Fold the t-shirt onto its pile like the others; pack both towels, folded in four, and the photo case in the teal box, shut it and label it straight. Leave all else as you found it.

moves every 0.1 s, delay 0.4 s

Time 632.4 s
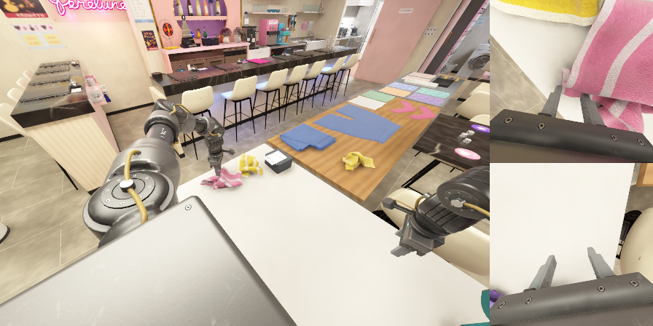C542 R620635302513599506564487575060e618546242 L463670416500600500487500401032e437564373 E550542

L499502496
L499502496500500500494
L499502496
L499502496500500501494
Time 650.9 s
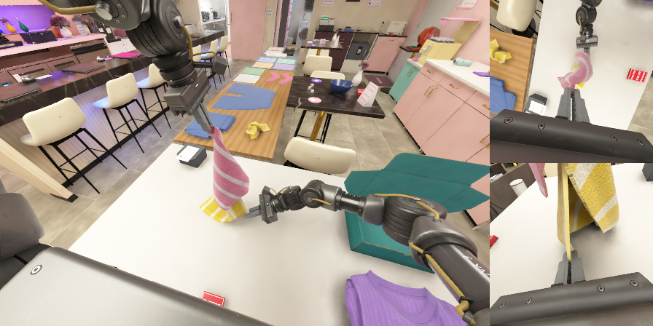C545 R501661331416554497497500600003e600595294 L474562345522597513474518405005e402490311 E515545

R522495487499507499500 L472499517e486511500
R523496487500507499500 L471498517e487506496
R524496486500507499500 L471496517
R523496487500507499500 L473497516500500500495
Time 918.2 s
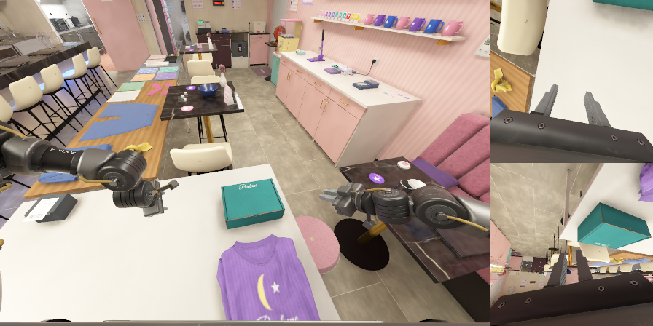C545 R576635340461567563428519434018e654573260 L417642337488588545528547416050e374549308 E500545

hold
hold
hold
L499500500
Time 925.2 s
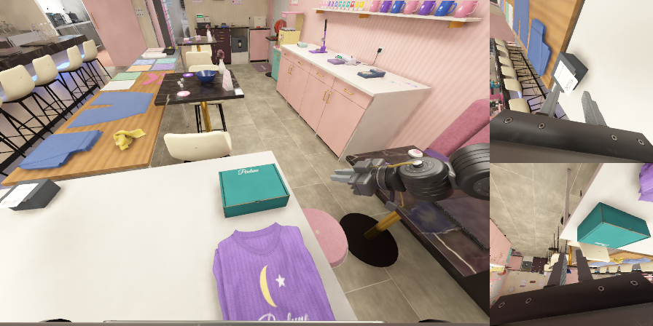C545 R576605340461567563427519434018e655561262 L288620321466567566530574440041e340556222 E500545

Re499514504 Le500520498
Re499513504 Le500518498
Re500512504 Le500515499
R500501500e499512503 Le499516499
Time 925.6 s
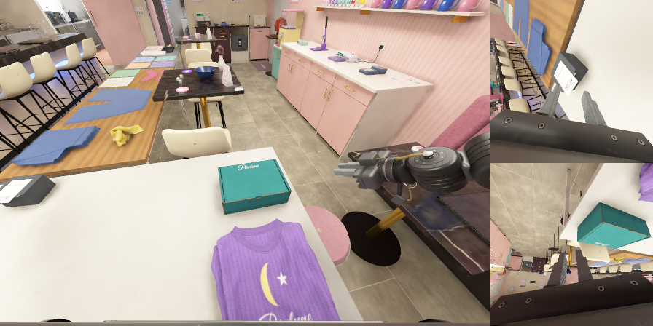C545 R576598340461567563428519434018e655558264 L288613321466567566530574440041e341555221 E500545

R500501500e499513504 Le500519501
Re499511504 L500500500e500518501
Re499508503 Le500513501
Re499506502 Le500509501
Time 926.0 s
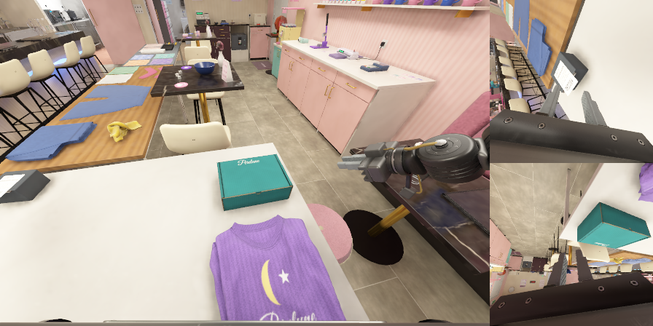C545 R576590340461567563428519434018e654555265 L288605321466567566530574440041e341555220 E500545

R500501500
hold
hold
hold
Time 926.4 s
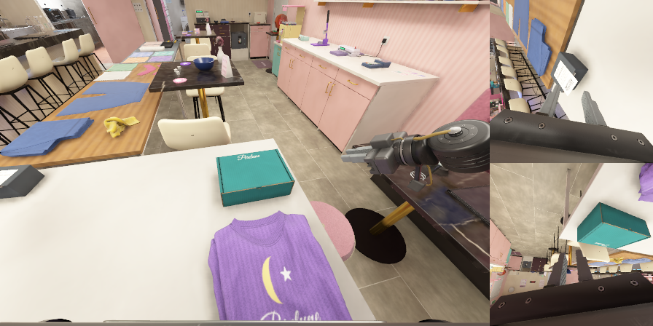C545 R576583340461567563428519434018e654552267 L288598321466567566530574440041e341554220 E500545

L500501500
hold
hold
L499502501501500500496
L492511504505501503500
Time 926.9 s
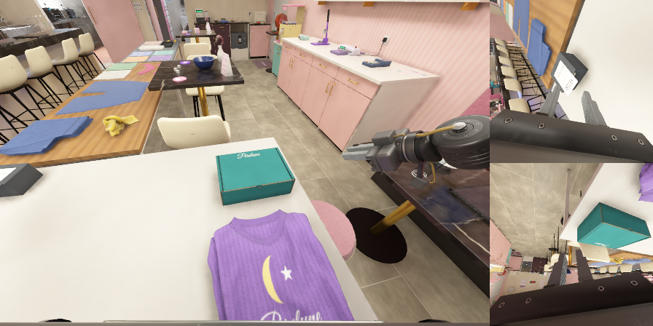C545 R576582340461567563428519434018e653552267 L288597321466567566530574440041e341554220 E500545

Re500499500 L485520508509502507493e501509494
R500500500 L480526509511503509500
L479526510512503510497
L479525510513503510500
L480525510513503510497
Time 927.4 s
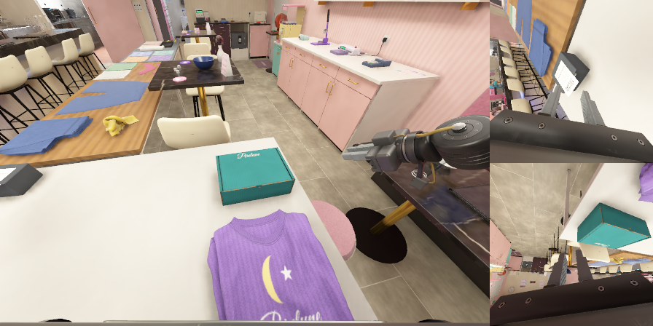C545 R576582340461567563428519434018e653552267 L285599322465563569528577443034e340554220 E500545

L480525509512502510500
L481524508511501510500
L488515506508501507500
L497505503504502504500
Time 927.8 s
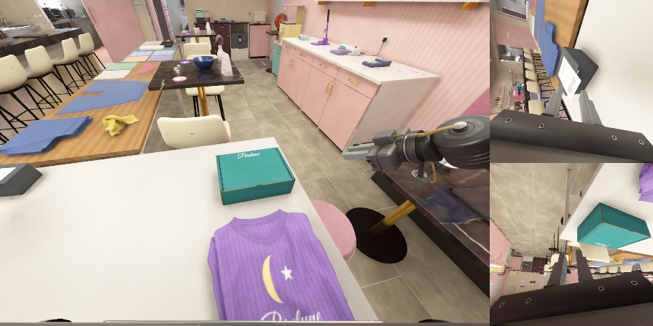C545 R576582340461567563428519434018e653551267 L277609326461546579515588456028e341557221 E500545

hold
hold
hold
L497501504501499500500
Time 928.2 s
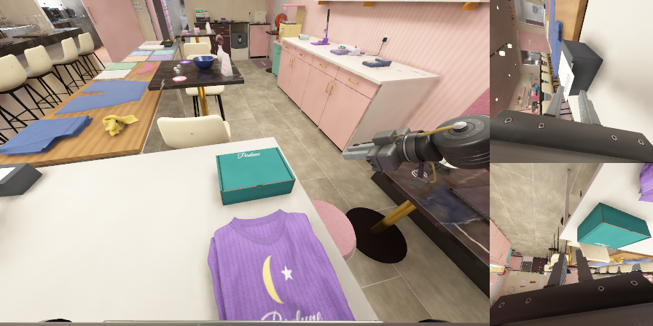C545 R576582340461567563428519434018e654551267 L271618329458532585505594467028e340560234 E500545

L494501508502499500500
L494501511502500500500
L494501511502500501500
L494501511503500501500
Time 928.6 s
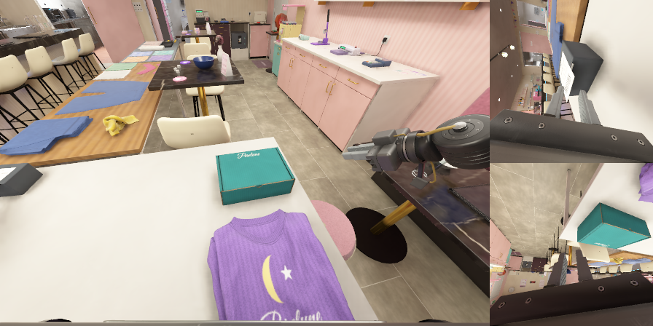C545 R576582340461567563428519434018e653551267 L271617329458531586504595468028e340560236 E500545

L495501511e504511518
L497501507502500500500
L499500502
hold
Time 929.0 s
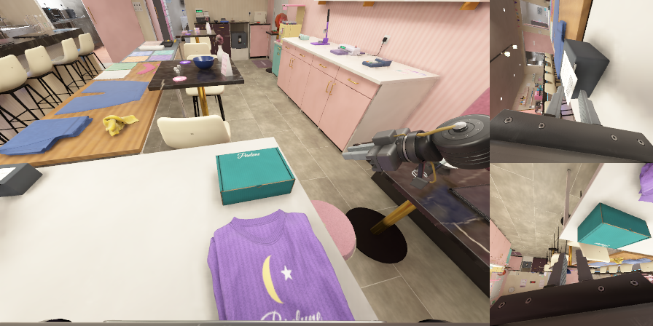C545 R576582340461567563428519434018e653551267 L269618333458528586503596471028e340561244 E500545

hold
hold
hold
hold
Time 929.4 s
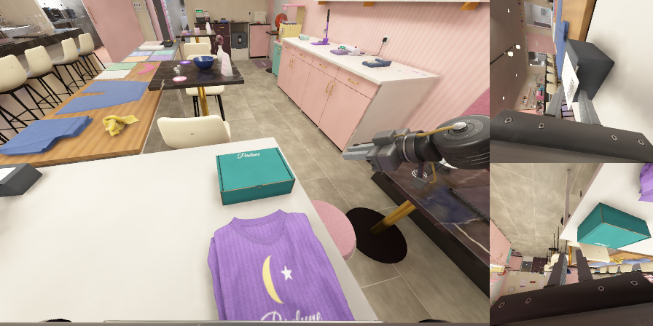C545 R576582340461567563428519434018e653551267 L268618335458526587503596473028e341565249 E500545

L500499499
hold
L500499500
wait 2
L500500500500500500472
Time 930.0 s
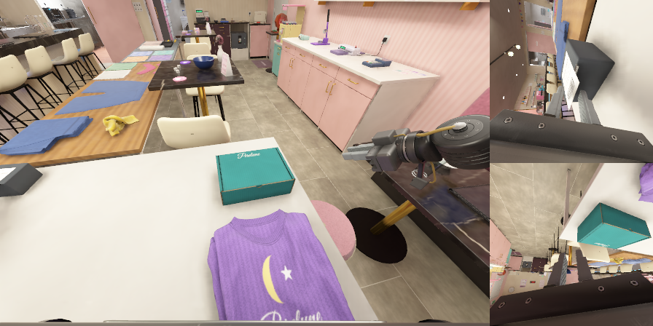C545 R576582340461567563428519434018e653551267 L268618335458526587503596473028e341564249 E500545

hold
hold
hold
hold
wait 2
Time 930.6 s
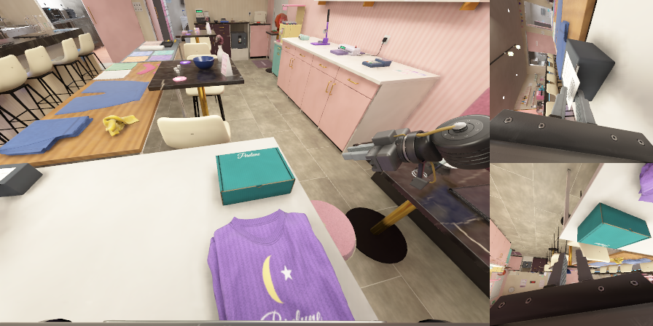C545 R576582340461567563428519434018e653551267 L268618335458526587503596473009e341564249 E500545

hold
L498502500494500499500
L499500501490500498500
L499498501489500498500
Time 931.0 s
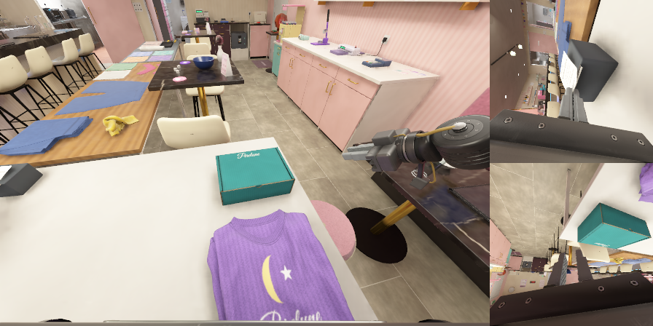C545 R576582340461567563428519434018e653551267 L267617336458524587503597475000e341564249 E500545

L500496502490501498500
L500494502490501499500
L501493503491500499500
L501492503492500499500
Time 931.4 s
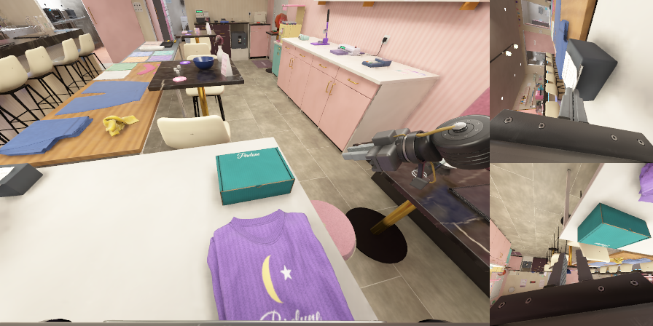C545 R576582340461567563428519434018e653551267 L267616336457530585504595469000e340562247 E500545

L500492502492500499500
L499493502492500499500
L500493503492500499500
L499493503493500499500
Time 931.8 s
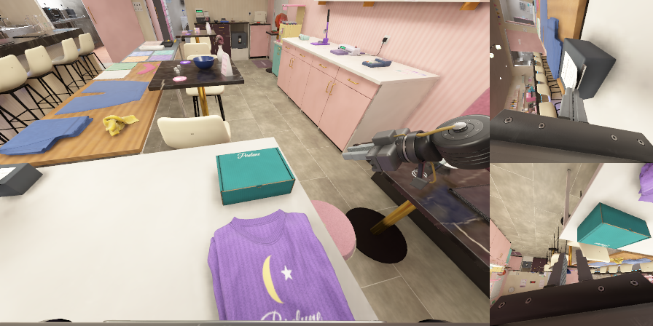C545 R576582340461567563428519434018e653551267 L268614336459542581505590456000e340559242 E500545

L500493503494500499500
L500496502496500499500
L500498501
hold
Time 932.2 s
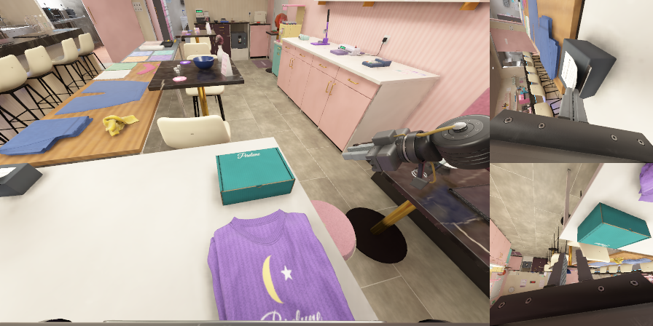C545 R576582340461567563428519434018e653551267 L267611337459551576506584447000e340557242 E500545

hold
L500497502496500500500
L500493504492500499500
L500489506491500499500
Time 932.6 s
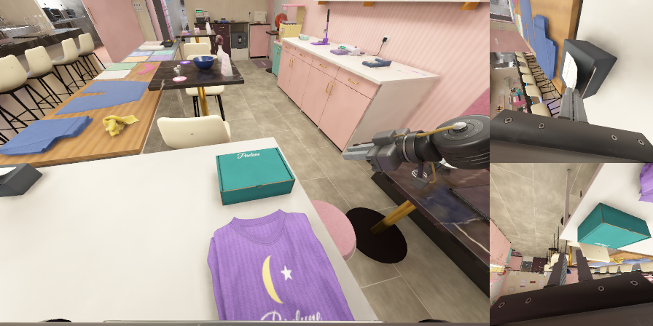C545 R576582340461567563428519434018e653551267 L267610338460556573507581442000e340556245 E500545

L500489505492500499500
L499488504494500499500
L499488504496500499500
L499487505497499500500
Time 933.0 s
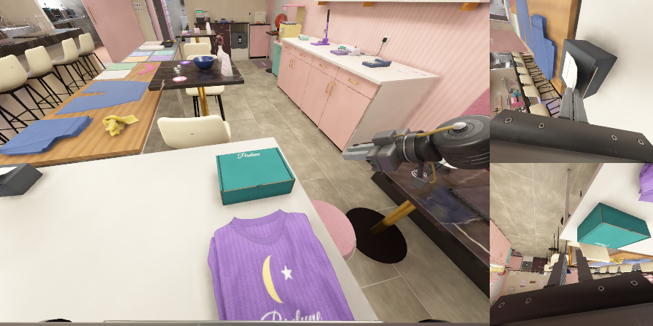C545 R576582340461567563428519434018e653551267 L267608339460559570507578438000e341555248 E500545

L500486505
L500483505499500500500
L499483503
L500481501501500500500
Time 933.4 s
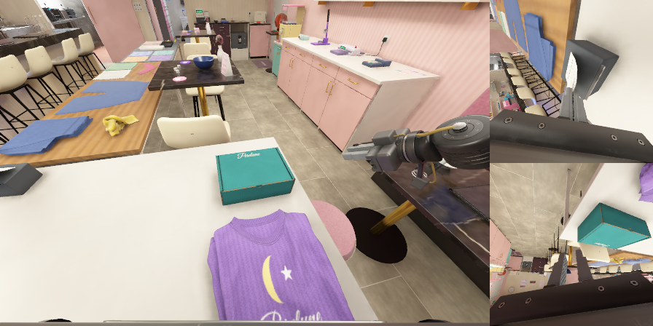C545 R576582340461567563428519434018e653551267 L267604341461566565508572431000e342551255 E500545

L500479499502500500500
L500476496505500501500
L501475494507500501500
L501484495506500501500
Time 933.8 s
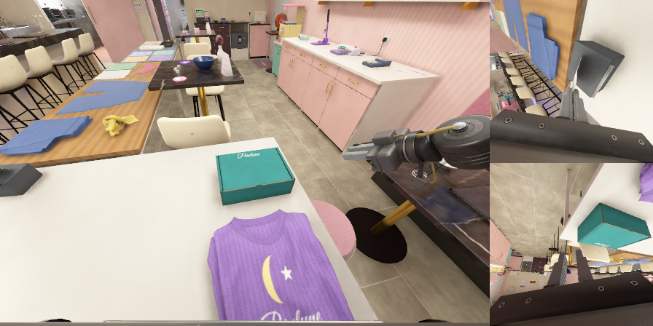C545 R576582340461567563428519434018e653551267 L267597342461567563509571430000e343548259 E500545

L500493498
hold
hold
hold
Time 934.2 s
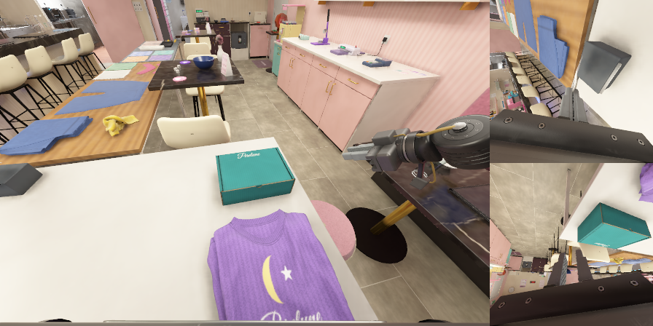C545 R576582340461567563428519434018e653551267 L267588341461563567508575434000e342547254 E500545

R498501501500498499500 L521498494501503500500
R495502502499497497500e496503512 L542496489501507500500
R493503503498497496500 L553495486502509500500
R493502503498496496500 L555495487502510500500
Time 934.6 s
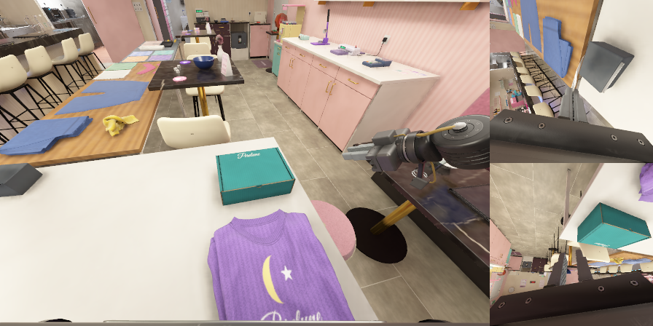C545 R576582340461567563428519434018e653551267 L267587341460561569508577436000e341548252 E500545

R494503505498496496500 L555496490502510500500
R493504504498496496500 L557496492501510500500
R493504504498496496500 L556497494500510499500
R493504504497495495500e493494515 L557499496500511499500
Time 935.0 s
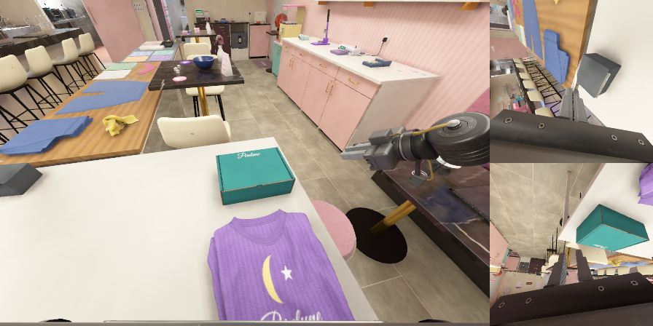C545 R574582341461569561430521431018e652552271 L280585338465560572503578437000e340555238 E500545

R492504505497495495500e492491515 L557500499500511499500
R491504505498495495500e490490515 L558501502500512499500
R491504505498494495500e490492515 L559501503500512499500
R492504505497494495500e489491515 L559501504499513498500
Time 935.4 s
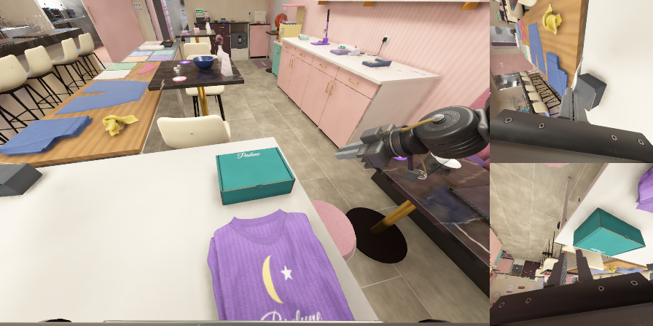C545 R571584342461573556436522427018e649551277 L302584334474558577495579439000e340563226 E500545

R491504505497494495500e488491516 L560501505499513498500
R491504505497494495503e489491515 L561501506500514498500
R490504505497493495500e488491515 L561501506500514498500
R490504505497493495500e487490515 L562501506501515498500
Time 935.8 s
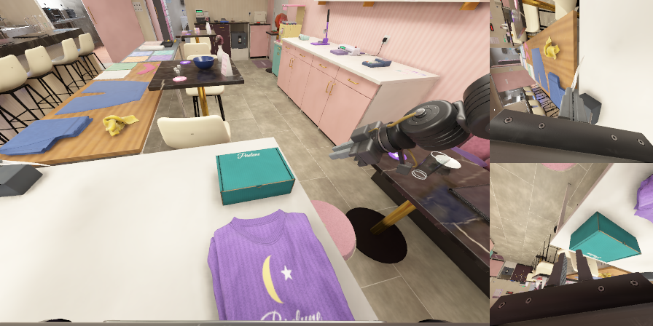C545 R568586344463578551443524421018e645548283 L325584334487558580486579440000e341566222 E500545

R490505505497493495500e486490515 L562501507501515498500
R490504506497493495500e486490515 L563501507501514498500
R490505506497493495500e485490515 L563501507502514499500
R490505506496493496500e487490513 L563501507502514499500
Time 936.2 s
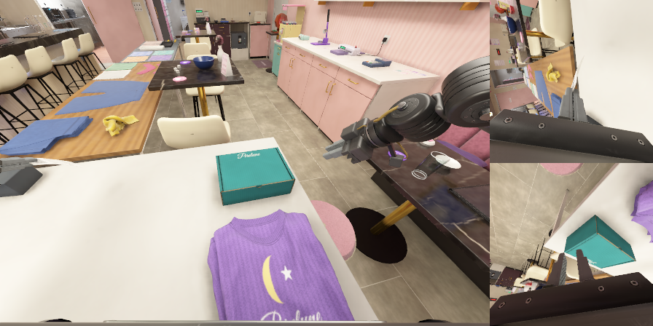C545 R564587347464582544452524416021e641544289 L349584336502559581477579443000e341566223 E500545

R490505505496493496500e486490513 L562501507502514498500
R490504505497492496500e486490512 L562501507503514498500
R490504506497492496500e485489512 L562501507503513498500
R490504506497493496500e484489512 L562501506503512499500
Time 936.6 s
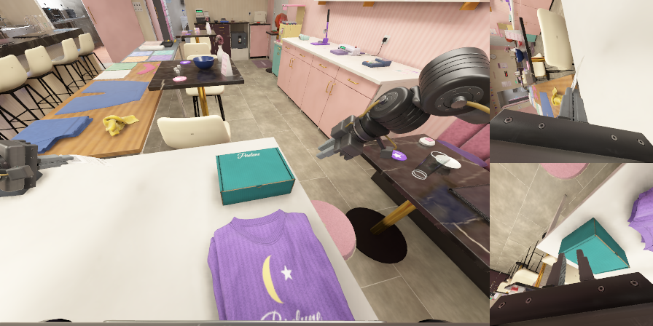C545 R560589349466587537463523410021e636540295 L373585339518557580468580450000e340563228 E500545

R490504505496493496500e484490512 L561501505503512499500
R491504505496492496500e484491512 L561501505503512499500
R491504505496492497500e484491511 L562501505502512499500
R490504506497492497500e483491511 L563502504501512499500
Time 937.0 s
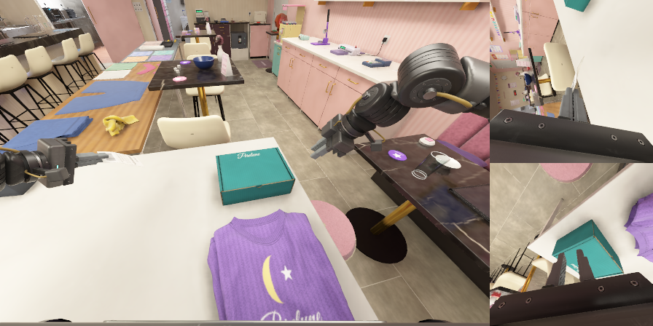C545 R556591351467590529474520406021e630536300 L398585341534554577461583459000e340556237 E500545

R490505506497492497500e482492511 L563503503501513499500
R490504506496492497500e481491511 L563503503501513499500
R490504505496492497500e480489510 L562503504501512498500
R490504505496492497500e481489509 L561503504500512498500
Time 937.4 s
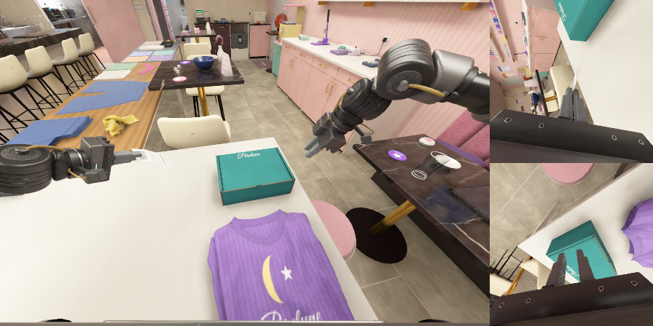C545 R552593353469593520485516403021e623532305 L422586343546551573456584469000e342547253 E500545

R490504505497493498500e480490509 L559503505500511498500
R491503505497493498503e482492508 L557502506500510498500
R492503504497493498500e482492507 L555503507500509498500
R493503504497494498500e482492507 L551503507500508499500
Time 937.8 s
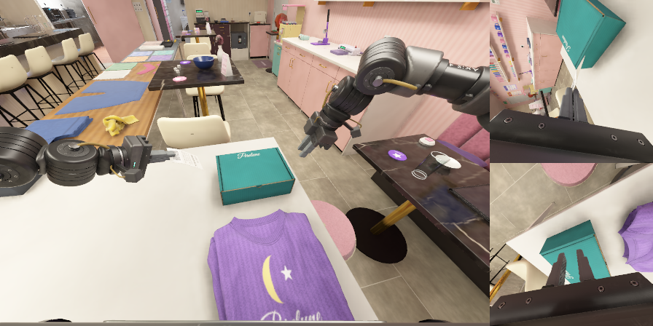C545 R548595356472595512497511401021e616528309 L447587345559549564453585477000e350539274 E500545

R492503504497494499500e483492506 L548504508501506500500
R493502504497495499500e484493505 L545503508501505500500
R494502503498495499500 L544503508500505500500
R495502503498495499500 L542503508500504500500
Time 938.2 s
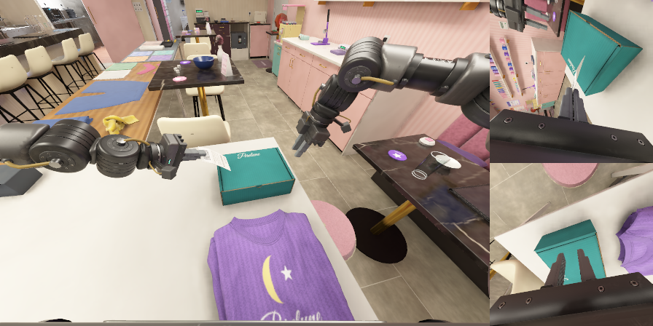C545 R544596358474596505507507400024e608525313 L470588347568548555452586484000e363536294 E500545

R495502503498496499500 L539504508500503500500
R496502502498497499500 L535504508500503500500
R497501501 L522502505
R498500500499499500500
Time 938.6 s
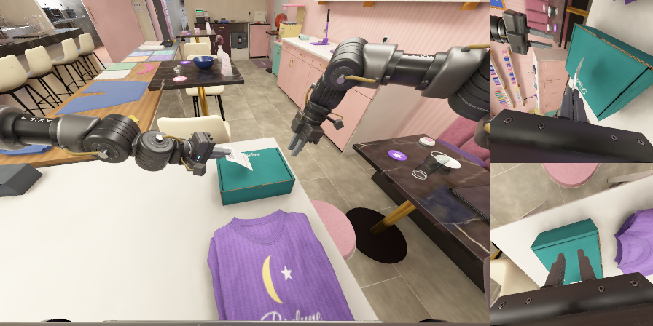C545 R542597359475597499515503401024e601522315 L489590350573548549451586488000e379535308 E500545

hold
hold
hold
R496503500 L501504501500499500500
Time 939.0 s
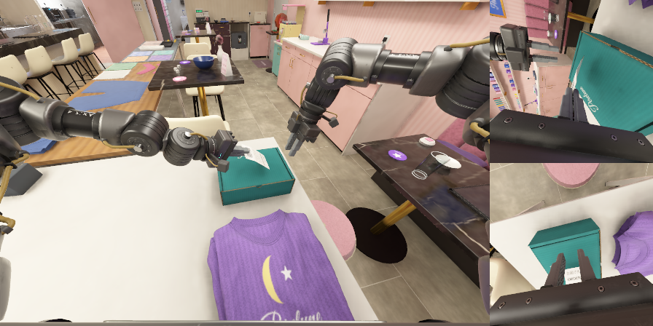C545 R540598360476597495519500402024e597522317 L503591353574548546450586490000e391536316 E500545

R492506499 L501508501
R489508499500499500500 L500511501500498500500
R488509499 L499510501
R489509499 L500510500500498500500
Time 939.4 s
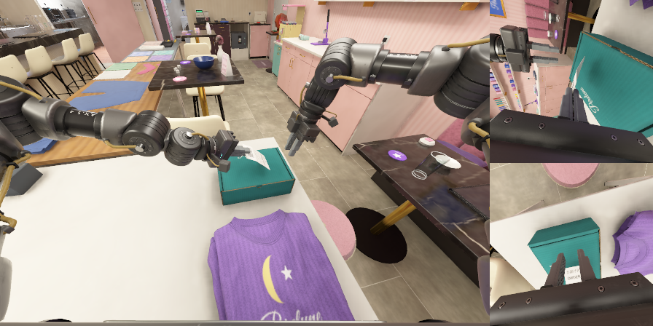C545 R540598360476597495520499402024e597522317 L503591353574548547451586490000e391536317 E500545

R490508498 L500509501500498500500
L501506500
R497502499
hold
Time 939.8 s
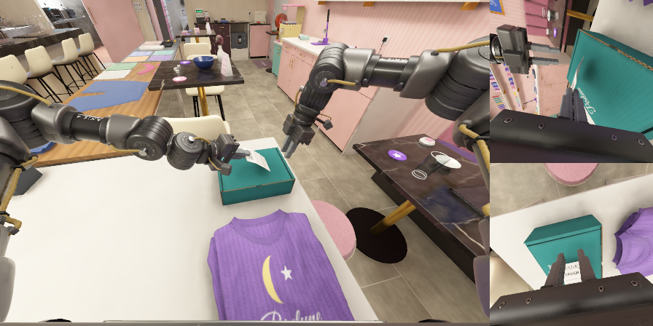C545 R536601360476597494520499402024e594524318 L503595353573548548451586489000e392539317 E500545

L500500500
hold
hold
R496501499501500499500 L498503500
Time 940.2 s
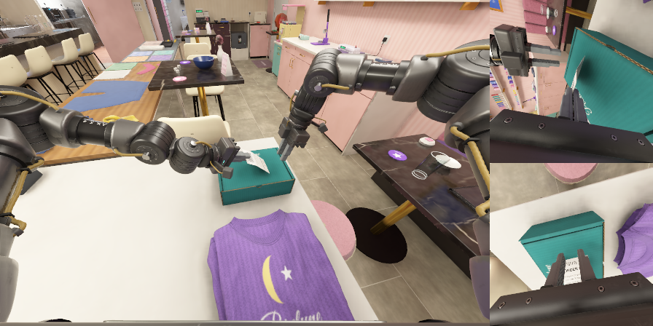C545 R533603359476597494520499402024e593525319 L503597353573548549451586488000e392541318 E500545

R492503498 L497506499
R489504498501500498500 L495508499e497505499
R489504498500500498500 L494509499e497507499
R490504498500500498500 L494509499e494509498
